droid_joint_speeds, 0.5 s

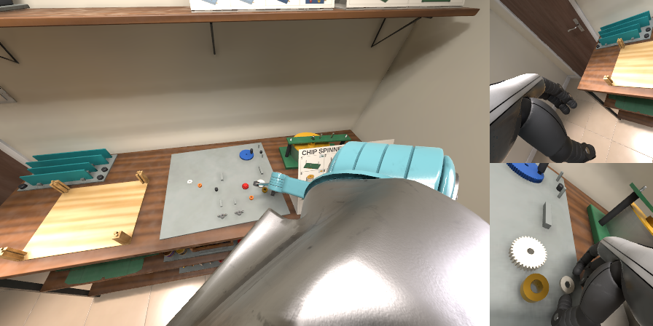R joints -22 38 -2 98 -5 -67 91, 267 -503 10, 0 0 -100, 34 -94 0, 22, tips 16 21 107, 17 72 107, 6 44 74. L joints 47 71 -14 122 65 -102 45, 412 401 464, 0 0 -100, -97 -26 0, 60, tips 15 -9 125, 23 -84 126, 7 -85 126. Torso joints 497. Base. Head -49 48. Camera 74 -59 703, 45 -51 -74, -75 -66 0

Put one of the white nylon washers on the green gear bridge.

[0.01, -0.01, -0.01, -0.03, -0.01, 0.02, 0.00, 0.80, 0.002, 0.006, 0.000, 0.000, -0.004, 0.002, 0.000, 0.000, 0.000, 0.00, 0.00, 0.00, 0.00, 0.00, 0.00, 0.00, 0.37, 0.000, 0.000, 0.000, 0.000, 0.000, 0.000, 0.000, 0.000, 0.000, 0.000, 0.000, 0.000, 0.000, 0.00, 0.00]
